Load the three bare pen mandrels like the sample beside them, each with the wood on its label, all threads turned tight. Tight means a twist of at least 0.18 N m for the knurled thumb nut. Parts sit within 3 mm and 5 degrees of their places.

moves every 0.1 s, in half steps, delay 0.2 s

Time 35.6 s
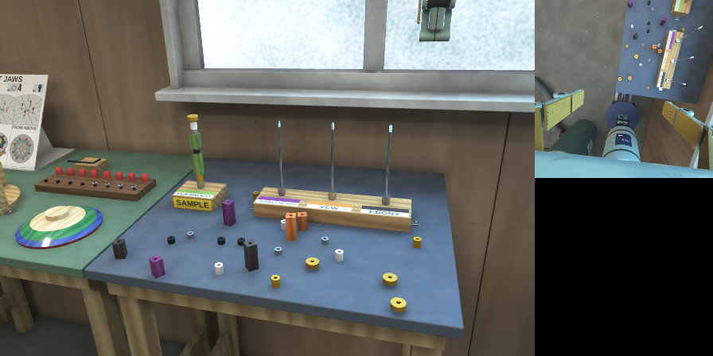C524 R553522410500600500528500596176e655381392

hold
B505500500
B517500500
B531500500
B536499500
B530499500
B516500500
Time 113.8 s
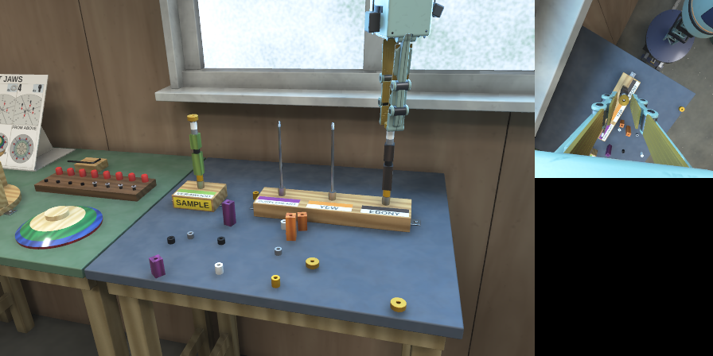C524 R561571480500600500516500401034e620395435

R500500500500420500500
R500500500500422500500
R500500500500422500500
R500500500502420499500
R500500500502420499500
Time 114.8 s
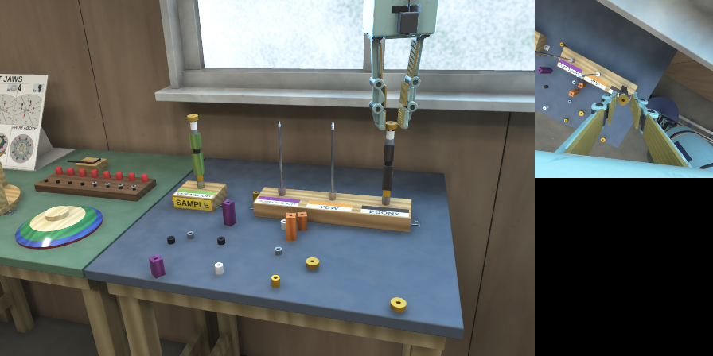C524 R561571480500600500599500514034e619395435

R500500500500420500500
R500500500500422500500
R500500500500422500500
R500500500500420500500
R500500500502420499500
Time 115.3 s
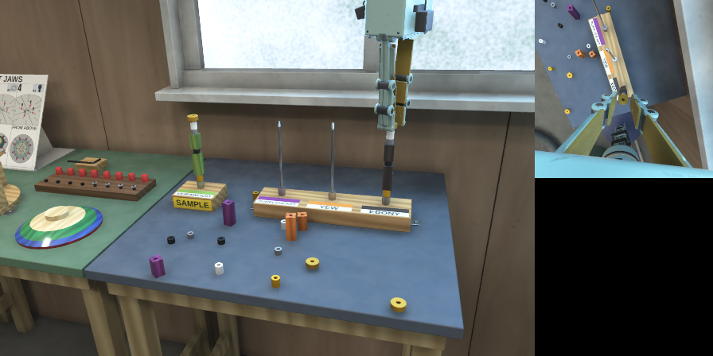C524 R561571480500600500561500579034e620395435

R500500500500422500500
R500500500500422500500
R501500502500422500500
R499500498500420500500
R500500500500420500500
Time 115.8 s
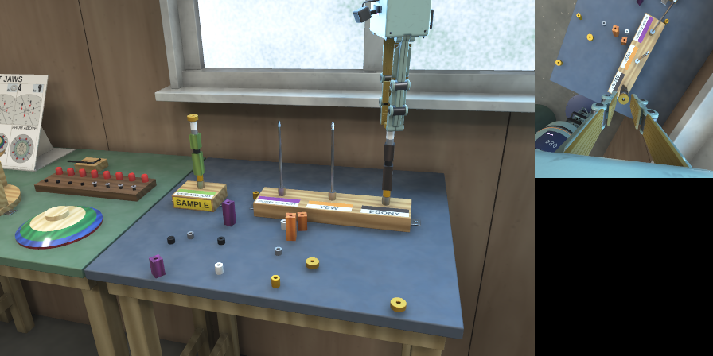C524 R561571481500600500488500599034e619395435

R500500500500422500500
R500498500500422500500
R500498500500420500500
R500500500500420500500
R500502500500422500500
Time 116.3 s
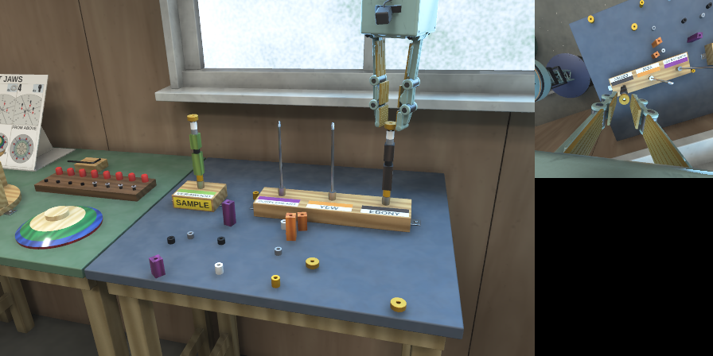C524 R561571480500600500422500563034e619395435

R500500500500422500500
R500500500500420500500
R500500500500420500500
R500500500500422500500
R500500500500424500500
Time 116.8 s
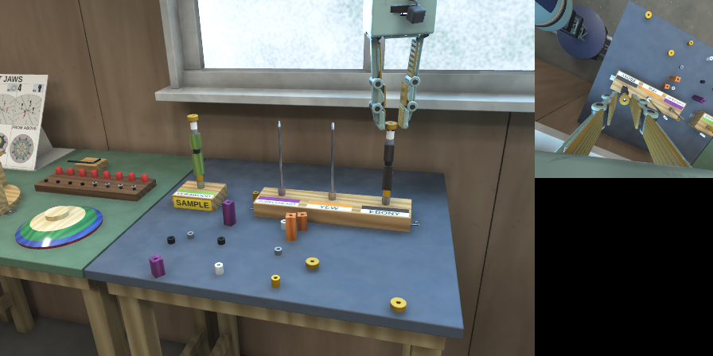C524 R561571480500600500401500490034e619395435

R500500500500444500500
R500500500500468500486
R500500500500486500500
hold
R501500502500500500500
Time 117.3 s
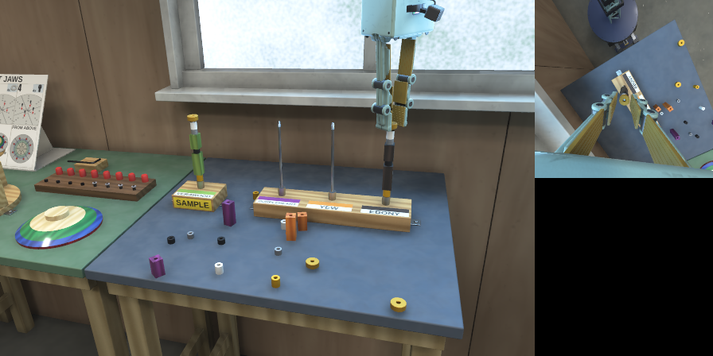C524 R561571480500600500419500441029e619395435

hold
R501500502500500500493
R501500502500500500504
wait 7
R501500502500536500500
R501500502500570500500
R501500502500578500500
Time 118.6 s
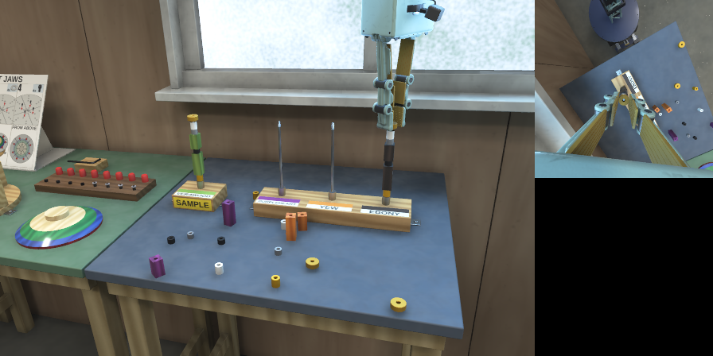C524 R561571480500600500420500440024e619395435

R501500502500578500500
R504500502500580500500
R504500502500580500500
R504500502500580500500
R503500500502580499500
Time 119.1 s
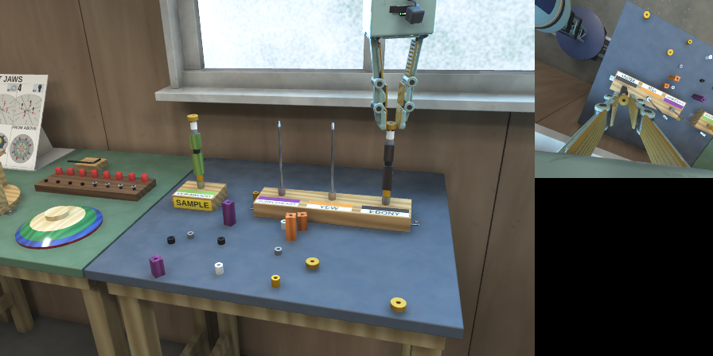C524 R560571480500600500400500507024e619395435

R504500502502580499500
R504500502500580500500
R504500502500580500500
R504500502499580498500
R504500502500580497500
